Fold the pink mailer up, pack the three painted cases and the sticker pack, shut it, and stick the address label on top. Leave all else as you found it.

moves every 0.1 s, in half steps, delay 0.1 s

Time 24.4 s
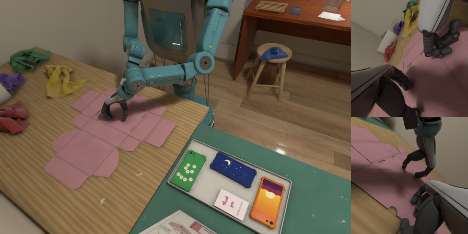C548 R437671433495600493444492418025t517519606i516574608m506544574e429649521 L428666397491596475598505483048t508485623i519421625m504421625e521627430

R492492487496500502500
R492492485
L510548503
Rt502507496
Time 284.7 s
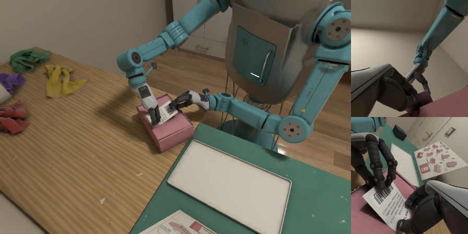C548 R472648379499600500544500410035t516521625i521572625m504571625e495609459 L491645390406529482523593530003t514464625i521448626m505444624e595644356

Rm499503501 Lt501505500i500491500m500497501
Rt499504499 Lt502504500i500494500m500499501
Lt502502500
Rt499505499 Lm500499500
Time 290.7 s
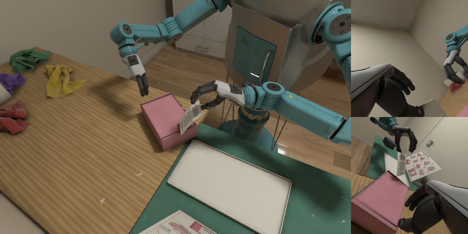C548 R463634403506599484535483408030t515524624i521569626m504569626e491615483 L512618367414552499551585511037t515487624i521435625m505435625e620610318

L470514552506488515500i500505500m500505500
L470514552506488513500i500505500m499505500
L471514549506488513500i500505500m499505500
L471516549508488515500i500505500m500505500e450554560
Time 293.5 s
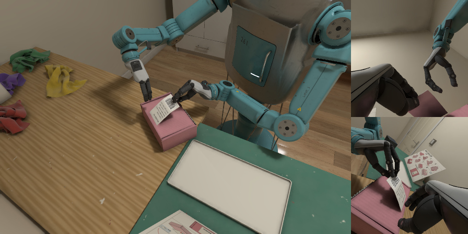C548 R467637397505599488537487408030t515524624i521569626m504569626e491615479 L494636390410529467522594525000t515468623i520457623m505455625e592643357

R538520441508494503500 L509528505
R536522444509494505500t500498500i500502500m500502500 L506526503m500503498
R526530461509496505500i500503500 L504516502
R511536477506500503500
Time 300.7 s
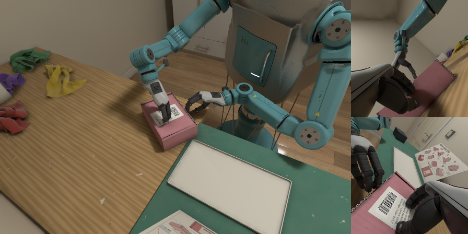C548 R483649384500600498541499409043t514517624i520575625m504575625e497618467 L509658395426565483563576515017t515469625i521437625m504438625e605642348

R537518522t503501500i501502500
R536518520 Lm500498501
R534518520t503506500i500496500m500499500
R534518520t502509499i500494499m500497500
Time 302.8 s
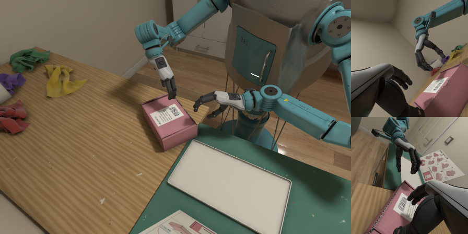C548 R486635405500600500542500409071t515504624i521590625m504589625e494620484 L520638373428569499569572502059t515490625i521416626m504416626e621618323

R454462574 L514462410500520496500e565400473
R454460574 L514462410502520496500
R466468556 L512472430502514496500
R483486528 L506488467
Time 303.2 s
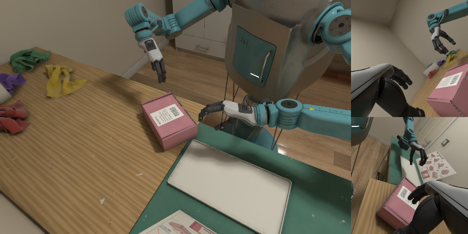C548 R476626421500600500542500409075t515501624i521592625m504591625e490616494 L523630354430571509571570492060t515491625i521416626m504416626e635596316

R495498507 L499500492500502500500
L498502500
hold
hold
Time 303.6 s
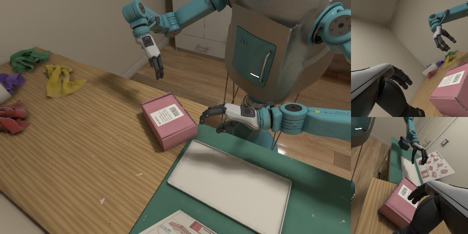C548 R475625423500600500542500409075t515501624i521592625m504591625e490614496 L524629352431572510571570491060t515491625i521416626m504416626e638593316

L500500500
hold
hold
hold
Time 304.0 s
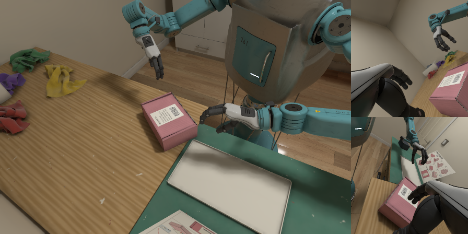C548 R475625423500600500542500409075t515501624i521592625m504591625e490614496 L524629352431572510571570491060t515491625i521416626m504416626e638593316

hold
hold
hold
hold
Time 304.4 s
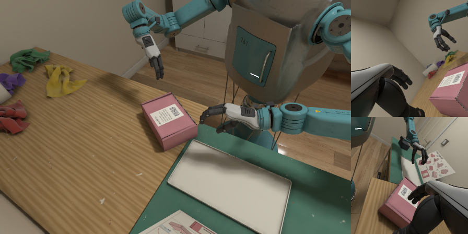C548 R475625423500600500542500409075t515501624i521592625m504591625e490614496 L524629352431572510571570491060t515491625i521416626m504416626e638593316

done
